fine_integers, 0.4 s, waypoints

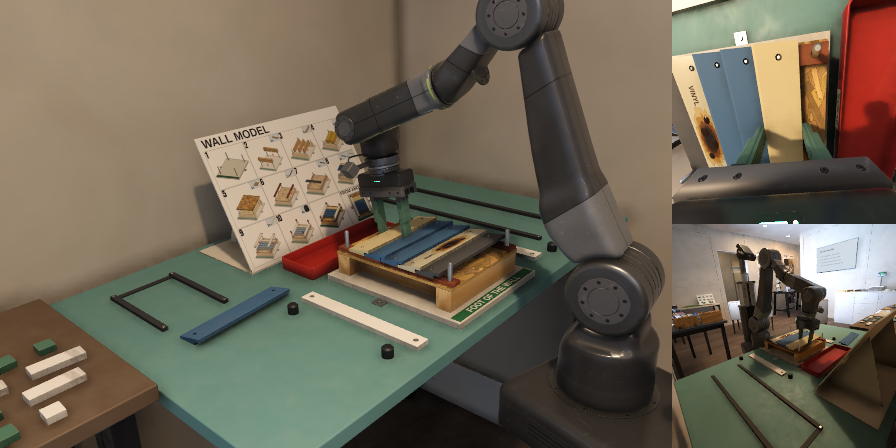R 493 94 69, -18 -5 -98, 95 24 -19, 51. Base. Camera -444 788 534, 80 -48 -36, -53 -85 -5
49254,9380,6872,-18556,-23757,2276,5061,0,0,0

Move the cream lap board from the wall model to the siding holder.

49400,8985,9466,-18555,-23758,2277,3974,-2,8,5
